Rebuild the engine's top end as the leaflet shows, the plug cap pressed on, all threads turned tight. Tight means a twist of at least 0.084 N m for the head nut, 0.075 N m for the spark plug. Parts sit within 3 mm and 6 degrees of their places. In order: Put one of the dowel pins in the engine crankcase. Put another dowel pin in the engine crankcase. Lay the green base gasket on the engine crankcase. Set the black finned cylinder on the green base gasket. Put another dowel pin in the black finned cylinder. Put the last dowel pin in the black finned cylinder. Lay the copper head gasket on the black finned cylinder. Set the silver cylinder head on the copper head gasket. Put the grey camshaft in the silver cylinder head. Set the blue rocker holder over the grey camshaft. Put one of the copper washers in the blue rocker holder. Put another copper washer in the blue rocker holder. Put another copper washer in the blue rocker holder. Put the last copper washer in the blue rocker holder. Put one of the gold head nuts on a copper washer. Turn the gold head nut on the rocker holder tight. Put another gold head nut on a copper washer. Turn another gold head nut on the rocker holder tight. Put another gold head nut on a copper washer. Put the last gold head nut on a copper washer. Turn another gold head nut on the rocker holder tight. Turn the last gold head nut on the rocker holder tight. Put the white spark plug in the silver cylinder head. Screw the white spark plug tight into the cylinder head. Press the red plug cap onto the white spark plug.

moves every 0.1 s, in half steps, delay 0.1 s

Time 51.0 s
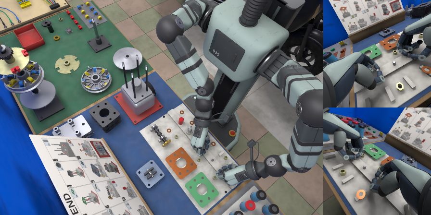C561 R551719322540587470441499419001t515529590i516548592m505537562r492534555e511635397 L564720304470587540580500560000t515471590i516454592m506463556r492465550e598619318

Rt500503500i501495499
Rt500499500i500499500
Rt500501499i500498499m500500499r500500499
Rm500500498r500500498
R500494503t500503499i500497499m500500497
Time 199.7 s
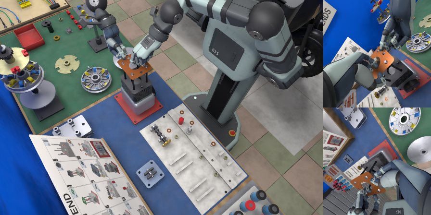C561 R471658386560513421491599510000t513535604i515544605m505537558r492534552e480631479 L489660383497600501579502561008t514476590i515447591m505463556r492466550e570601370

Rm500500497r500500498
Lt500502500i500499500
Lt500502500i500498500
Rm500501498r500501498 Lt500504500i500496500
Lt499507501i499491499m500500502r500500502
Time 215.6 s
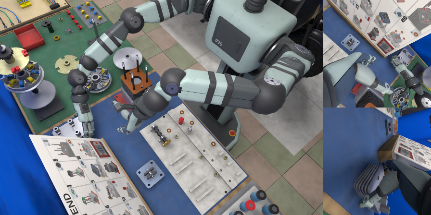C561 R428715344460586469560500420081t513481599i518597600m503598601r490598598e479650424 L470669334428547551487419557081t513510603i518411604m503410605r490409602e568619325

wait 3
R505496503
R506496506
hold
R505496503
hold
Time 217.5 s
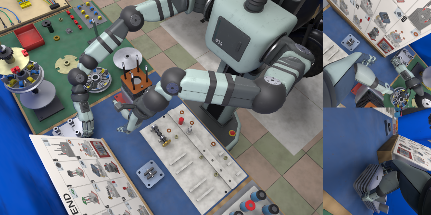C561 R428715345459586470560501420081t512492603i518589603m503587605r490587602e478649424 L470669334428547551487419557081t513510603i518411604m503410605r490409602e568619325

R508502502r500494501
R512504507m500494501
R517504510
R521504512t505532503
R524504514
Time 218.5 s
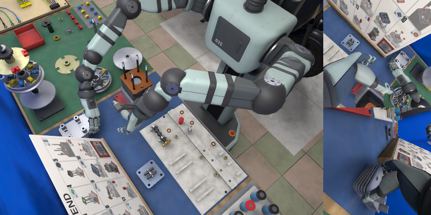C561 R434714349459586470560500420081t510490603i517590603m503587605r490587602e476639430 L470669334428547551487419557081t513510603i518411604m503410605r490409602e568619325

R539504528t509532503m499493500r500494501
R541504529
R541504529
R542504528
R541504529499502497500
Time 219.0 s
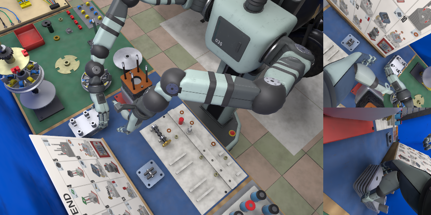C561 R442714355459586470561501420081t511490603i517589603m503587605r489586602e476631436 L470669334428547551487419557081t513510603i518411604m503410605r490409602e568619325

R542504528
R541504529t510532503i500483504r500494501
R539504528
R530504520
hold
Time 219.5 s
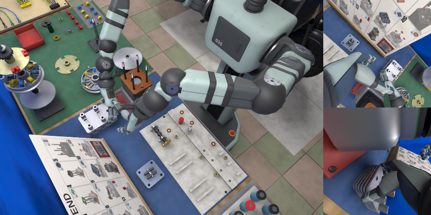C561 R451715361459586470560501420081t511490603i517590603m503587605r489586602e476625441 L470669334428547551487419557081t513510603i518411604m503410605r490409602e568619325

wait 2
Rt505519504i500489503m500496501r500496501
Rt501503501i500498501m500499500r500499500
Rt500499500i500501500m500501500r500501500
hold
Ri500499500m500501500r500502500
Rt503502501i500499500m500502500
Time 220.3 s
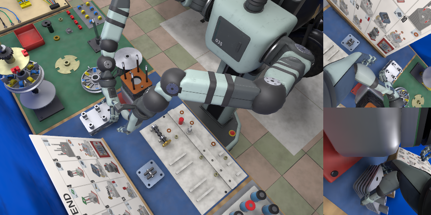C561 R452715362460586470560500420081t509486602i516593602m502587605r489587602e476624441 L470669334428547551487419557081t513510603i518411604m503410605r490409602e568619325

Rt503499500i501504497m500504499r500504499
Rt504493497i501508494m500508497r500507497
Rt504492495i501510492m501508495r500509496
Rt502494495i501506496
Rt501499499i501502500m501503498r500503498
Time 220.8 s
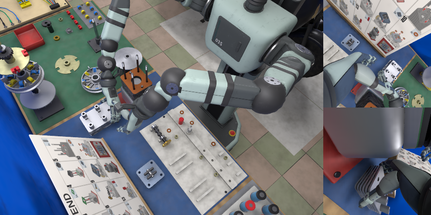C561 R452715362460587470560500420081t512480599i517599597m503595603r489595600e476625442 L470669334428547551487419557081t513510603i518411604m503410605r490409602e568619325

Rt500502501i500498502
Ri500497502
Rt499502500i500497502
Ri500497502
hold
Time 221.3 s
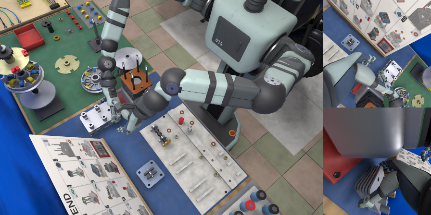C561 R452715362460587470560500420081t513481599i518599598m504598601r489598598e476625442 L470669334428547551487419557081t513510603i518411604m503410605r490409602e568619325

R502492501
R502478501e500494507
R502466501
R504458500
R504454500
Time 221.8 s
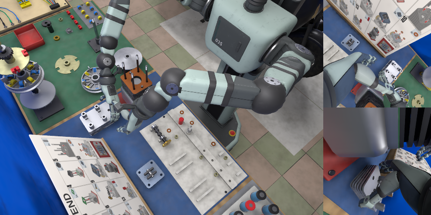C561 R452710362460586470560500420081t512482599i518597599m504598601r489598598e476623444 L470669334428547551487419557081t513510603i518411604m503410605r490409602e568619325

R502458501
R502468501
hold
hold
hold
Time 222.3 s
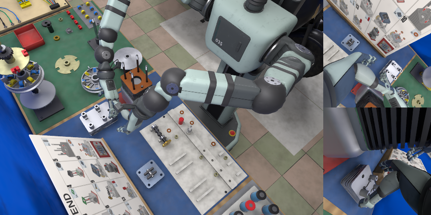C561 R452703362460586470560500420081t512482599i518597599m504598601r489598598e478617446 L470669334428547551487419557081t513510603i518411604m503410605r490409602e568619325

hold
hold
hold
R501498498
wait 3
B500498497
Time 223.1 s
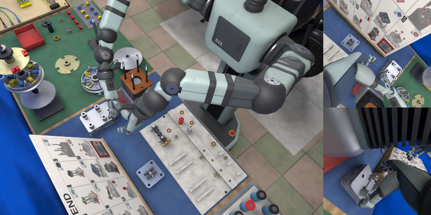C561 R452703362460587470560500420081t512482599i518597599m504598601r489598598e478617445 L470669334428547551487419557081t513510603i518411604m503410605r490409602e568619325

B500489484
B501476466
B501465451
B501461444
B500463447
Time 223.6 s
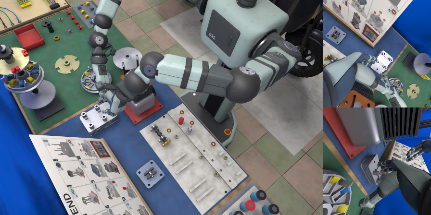C561 R438703385457586475551500414081t512482599i518597599m504598601r489598598e474617462 L453669356434547559494418557081t513510603i518411604m503410605r490409602e553619335

B500471459
B500484478
hold
hold
hold
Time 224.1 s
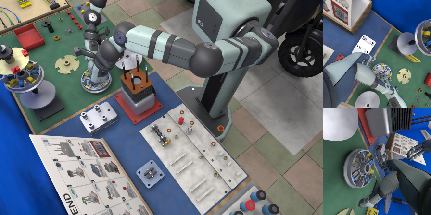C561 R428703410454586479542499409081t512482599i518597599m504598601r489598598e471617486 L440669379440547565500419558081t513510603i518411604m503410605r490410602e534619349

hold
hold
hold
hold
hold
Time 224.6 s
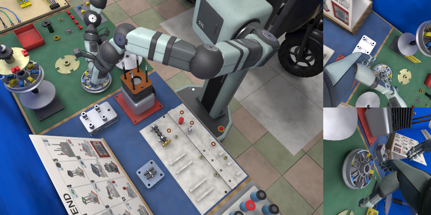C561 R428703410455587479542499409081t512482599i518597599m504598601r489598598e471617486 L440669379441547565499419558081t513510603i518411604m503410605r490410602e534619350

hold
L503498499498502499500t500498501i500502501m500502500r500502500
Rt500503502i500497502m500496502r500496502 L501500498491512495500t500502500i500499500m500499500r500499500
Rt500504503i500496503m500495503r500495503 L500500494482524490500t500505498i500495498m500495498r500495498
Ri500496503 L499500489474536485500t500510495i500491495m500491496r500491496
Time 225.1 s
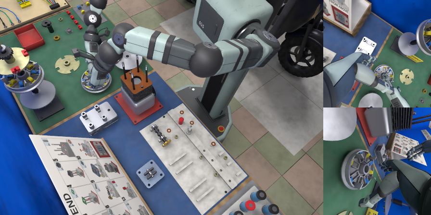C561 R428703409455586479542500409081t512483599i518596600m504596602r489596599e471617486 L440670378446551567501421562081t513511603i518411604m503411605r490410602e533618351

Rt501503502i500494504m500496503r500496503 L499498489470540481500m500493496
Rt501505502m500496502r500497502e503492478 L500496494481526489500
Rt500510503i500494502m500498500e508484458 Lr500499499
Rt500503501i500499500m500498500e511482449
Re512486447 L508500496t500500499
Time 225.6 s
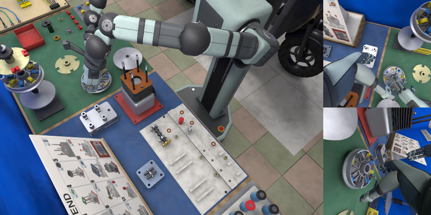C561 R428703410455586479542499409081t513491603i517586605m504590604r489591602e472615482 L440670377466567567509432573081t513519599i518403600m503403601r490402598e527615366

Re511490444 L506500500500500500500t500499500
Rm500500501e511494443
R501498503e513500443
R503490499501506496500e514498454 L503502497493510495500
R503472491501518490500 L501502490481528489500
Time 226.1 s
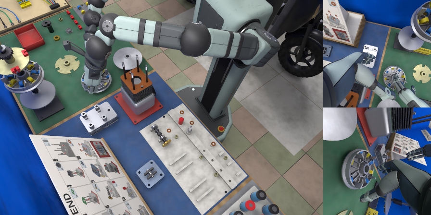C561 R428703410455587479541500409081t513490603i517586605m504590605r489591602e476611467 L440670376467567567509432573081t513518599i518403600m503402601r490402598e527615366

R503462486503526484500 L499498491471540486500
R503464486504530482500 L499496496467546486500
R501464484505532480500 L501500492465550490500
R503462480503534478500 L503504486467550493500
R505458474502540475500 L503506484470550496500
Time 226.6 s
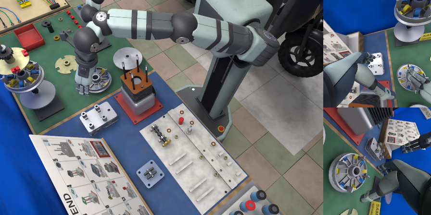C561 R428694406466594492517498401081t513490603i517586605m504590605r489591602e481605463 L440671373500586551534452581081t513518599i518403600m503402601r490402598e520621383

R502452475501546473500 L505506487470550500500
R502454477499544472500 L505504487472552503500
R504464482497536478500 L506502487473552505500
R503470486498532480500 L505506487475554506500
R501470485500536477500 L505506487478554509500
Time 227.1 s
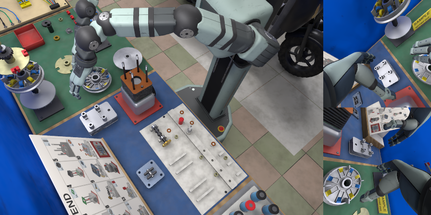C561 R429684401487599500479497402081t513490603i517586605m504590605r489591602e485600462 L440673369517596521571473565081t513518599i518403600m503402601r490402598e522616384

R500470481504542470500 L505506485482554511500
R500474481512546466500 L508506484483556511500
R499480485514546465500 L508506484485556512500
R500486487516542465500 L505506485488556511500
R499490489519540464500 L505506487490552509500
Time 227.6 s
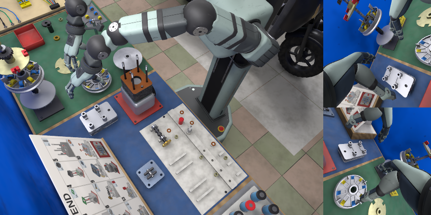C561 R429677397519598507444516419081t513490603i517586605m504590605r489591602e486601459 L441675364512599497597489523081t513518599i518403600m503402601r490402598e529606377

R499492491519540464500 L506506487493544508500
R498494493515540463500 L506506487495542507500
R500494494511544463500 L505506485497548508500
R500494494509546463500 L505508485497550508500
R502492494504548463500 L505510487498542506500
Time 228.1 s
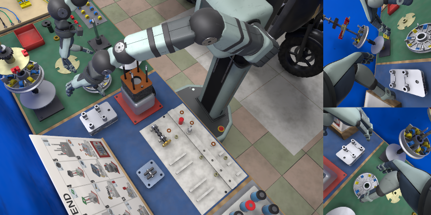C561 R429675394554584505429548448081t513490603i517587605m504590605r489591602e481613452 L441677360501599489598497479081t513518599i518403600m503402601r490402598e533605367

R502494494499550466500 L504516489499538504500
R503492499498550468500 L506530487499542502500
R504492499495550471500 L507552486499550502500
R505492498494552475500 L504580482501556503500
R506492496492552480500 L504590482501552503500
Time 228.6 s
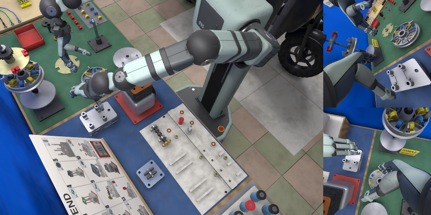C561 R430672392572563473431570481081t513490603i517587605m504590605r489591602e476622452 L441687356493599490580500440081t513518599i518403600m503402601r490402598e531614358

R506494496493550485500 L505578485500544500500
R509492499492550487500 L506552494500530500500
R509490499491554489500 L506524500499514502500
R511488498493558491500
R512488496494560494500
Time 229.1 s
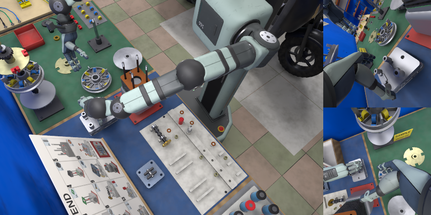C561 R430670389557550435439579507081t513490603i517587605m504590605r489591602e474615464 L441702353489599493559501420081t513518599i518403600m503402601r490402598e526636353

R511490493495554496500
R507492492496546499500
R506494496498532499500
R505496498498516499500
R502498501
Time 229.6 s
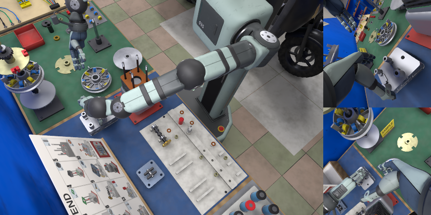C561 R431668387528546415449582527081t513490603i517588605m504590605r489591602e474612475 L441702353489599493560501420081t513518599i518403600m503402601r490402598e526636353

hold
hold
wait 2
R504500501 L505498504
hold
hold
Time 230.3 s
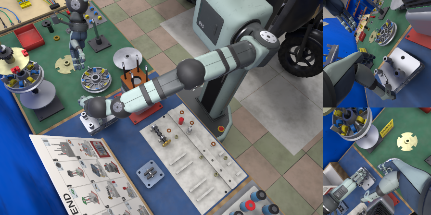C561 R431668387527545415449582527081t513490603i517588605m504590605r489591602e474612475 L441702354489599493560501420081t513518599i518403600m503402601r490402598e526635353

hold
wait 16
L505522504
L505546504
L503554503498500499500
L503546503
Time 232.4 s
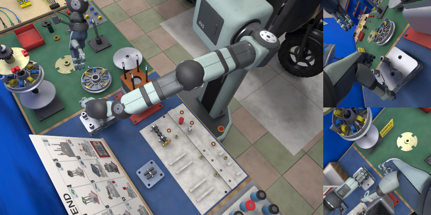C561 R431668387527545415449582527081t513490603i517588605m504590605r489591602e474612475 L442707354489599493560501420081t513518599i518403600m503402601r490402598e526639353

L505538504
L506528502
L506514502
hold
hold
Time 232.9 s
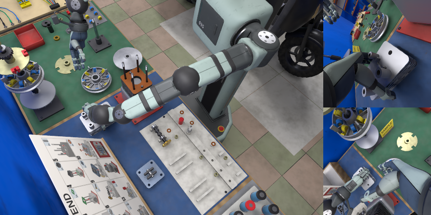C561 R431668387527545415449582527081t513490603i517588605m504590605r489591602e474612475 L441716354489599492560500420081t513518599i518403600m503402601r490402598e525646354

L504498501
hold
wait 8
Lt500499501i500502501m500502501r500502501
Lt500496502i500505503m500505503r500506503
Lt500492504i500508504m500508504r500509504
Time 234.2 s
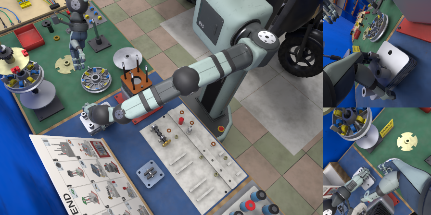C561 R431668387527545415449582527081t513490603i517588605m504590605r489591602e474612475 L441716354489599492560500420081t513518599i518403600m503403601r490402598e525646354

Lt500490504i500506503m500510503r500511503
Lt500492504i500498499m500510502r500510502
Lt500502499m500503501
Lt500500499i500502501m500502501r500501500
L506500502t501486503i500510504m500505501r500502501
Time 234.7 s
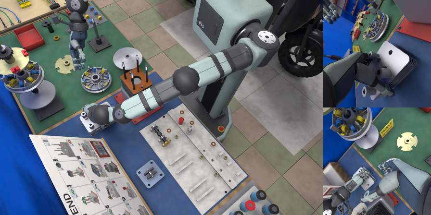C561 R431668387527545415449582527081t513490603i517588605m504590605r489591602e474612475 L441716354490599492560500420081t512514602i517406602m503413605r490413602e525646354

Lt502480505i500511504
Lt502483505i500506502m500504500
L505504504502496501500t502486506m500506500r500501500
R502500501 L506504502502486501500t502488506i500505502m500506500
L506504500502474501500t503487505
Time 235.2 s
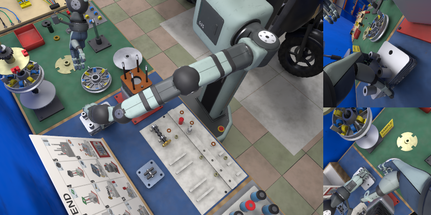C561 R431668387527545415449582527081t513490603i517588605m504590605r489591602e474612475 L441716354490599491561499420081t511515600i517409603m503412605r490412602e525645354

L507502498504464499500t505489504r500503501
L508502496504460499500t507489503i499506502m499506500
L508502494503460499500
L508502494505458498500t509487503i499506502m499508500r499505502
L508502494505458498500t509486504i499506502
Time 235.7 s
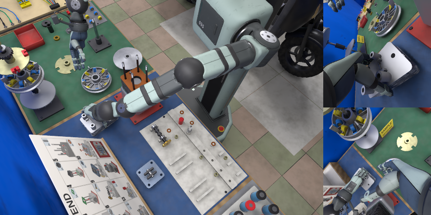C561 R431668387527545415449582527081t513490603i517588605m504590605r489591602e474612475 L442716354494599492580500440081t509511602i518410604m504412605r490410601e526635354

L508502494505458498500
L508502496508456496500t509484504i498507502m498509501
L508502496510456497500t510481504
L508502494510458497500e505496493
L508502494511458498500t511479504i498508502m498510501r498505502
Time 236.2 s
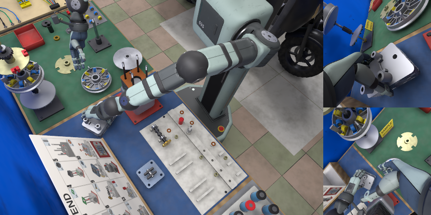C561 R431668387527545415449582527081t513490603i517588605m504590605r489591602e474612475 L443716353499600497596501471081t510512602i518411604m504413605r490410602e527629354

L508502494513458498500
L508502494513458498500t509478504i499509503m499511501r498505501
L510502495515458499500
L512502496517458500500t506476504i500511503m500512501
L512502496516460501500t505475504i499513504r499508502
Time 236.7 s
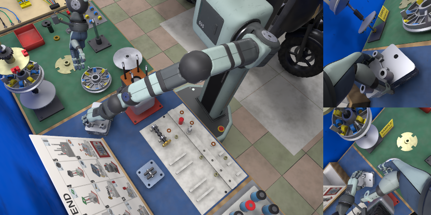C561 R431668387527545415449582527081t513490603i517588605m504590605r489591602e474612475 L444715353498600508600501504081t514510603i517410604m503412605r490410601e529627352

L514502496518460502500
L514500496520460503500t504473503m500513500r499509502
L514500496520460505500
L514502496519462507500t503471503i499512503r499510502
L513500498521464507500t502470503i499513503m500514500
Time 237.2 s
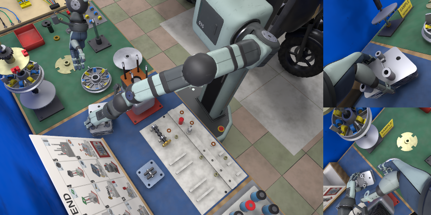C561 R431668387527545415449582527081t513490603i517588605m504590605r489591602e474612475 L445715353490597521593502536081t515510603i517412605m502413605r490410601e531626349

L513500498520464505500t501469503m501514500r499511503
L513502498518468504500t501468503i499513503
L511502499512480502500t501466503m501514500r499512503
L509502499506490500500
hold
